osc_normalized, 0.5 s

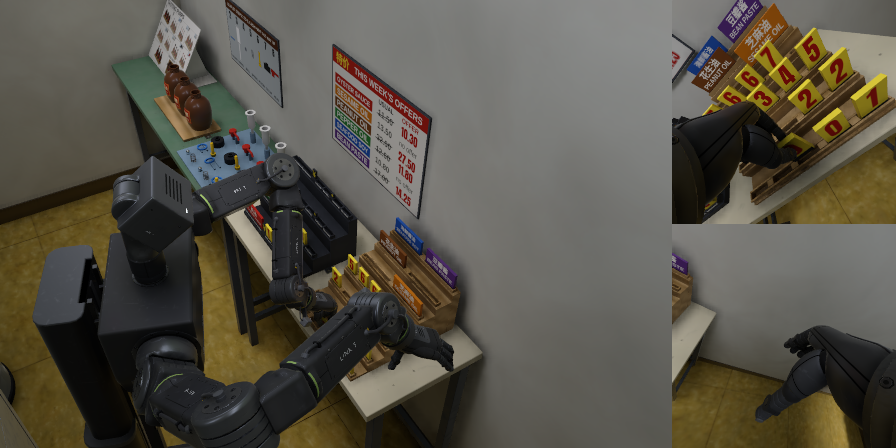R 528 -228 405, 0 0 -100, 100 0 0, 81, tips 13 -10 103, 18 89 104, 3 90 105, -11 90 102, -24 88 86. L 418 153 73, 0 0 -100, -94 -35 0, 0, tips 13 -31 105, 13 -48 105, 5 -37 59, -9 -35 52, -18 -33 47. Base. Camera 251 -849 1344, 14 73 -67, 98 -19 0

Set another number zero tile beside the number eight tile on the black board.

[0.000, 0.001, 0.000, 0.000, 0.000, 0.000, -1.00, 0.000, 0.000, 0.000, 0.000, 0.000, 0.000, 0.000, 0.000, 0.000, 0.000, 0.000, 0.000, 0.000, 0.000, 0.000, 0.011, 0.561, 0.253, -0.002, -0.006, 0.012, 1.00, 0.000, 0.000, 0.000, 0.000, 0.000, 0.000, 0.000, 0.000, 0.000, 0.000, 0.000, 0.000, 0.000, 0.000, 0.000, 0.000, 0.000, 0.000]
